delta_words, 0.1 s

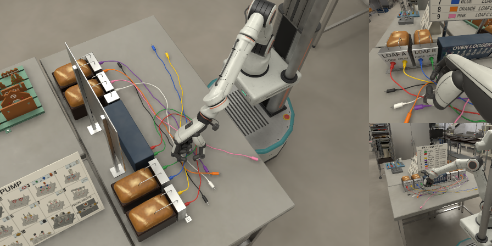R 82 1523 708, 15 85 -51, -99 14 -7, 9, tips 24 45 155, 25 89 157, 9 62 106, -14 57 94, -30 55 85. Base. Camera 1583, 3 86 51, 100 -4 0

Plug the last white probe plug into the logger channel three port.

R right 16 down 2 near 10 ccw 9 tipleft 2 open 1t500500500i500500500m500500500r500500500l500500500 B500500500
